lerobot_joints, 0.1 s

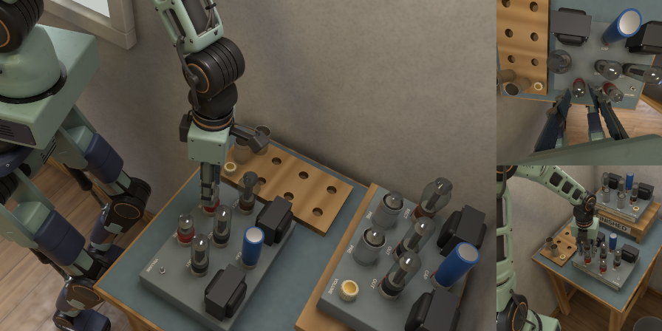R joints -5 24 -23 121 15 37 -31, 427 -101 127, 1 0 -100, 6 -100 0, 42. Torso joints 374. Base. Camera 545 -605 833, -7 63 -78, 97 21 8
{"j1.pos": -5.3, "j2.pos": 24.4, "j3.pos": -22.7, "j4.pos": 120.7, "j5.pos": 15.5, "j6.pos": 37.1, "j7.pos": -31.2, "grip.pos": 31, "t1.pos": 374.3, "forward.pos": 0.0, "left.pos": 0.0, "turn_left.pos": 0.0}

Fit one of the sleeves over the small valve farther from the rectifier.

{"j1.pos": -7.7, "j2.pos": 20.1, "j3.pos": -24.5, "j4.pos": 119.3, "j5.pos": 12.2, "j6.pos": 42.4, "j7.pos": -27.7, "grip.pos": 31, "t1.pos": 374.2, "forward.pos": -0.1, "left.pos": -0.2, "turn_left.pos": 0.0}
